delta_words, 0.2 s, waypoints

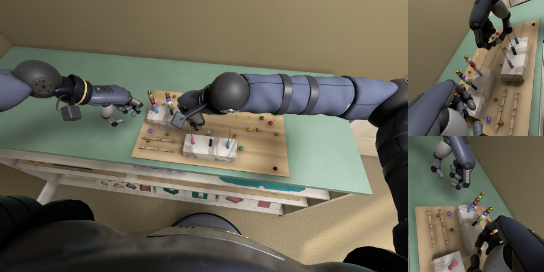R -40 441 301, -6 100 -4, -61 0 79, 4, tips 18 33 106, 18 59 108, 7 45 63, -10 42 56, -22 41 51. L -227 448 318, 4 100 -6, -79 0 -61, 10, tips 18 -29 106, 18 -65 108, 7 -44 74, -10 -40 66, -21 -39 60. Base. Head 8 60. Camera 609, 0 86 50, 100 0 0

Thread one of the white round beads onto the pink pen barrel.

R left 1 down 15 near 2 close 4t500505498i501495497m500500500r500500500l500500500 L right 1 open 1t500500500i500500500m500500500r500500499l500500500 B500500500
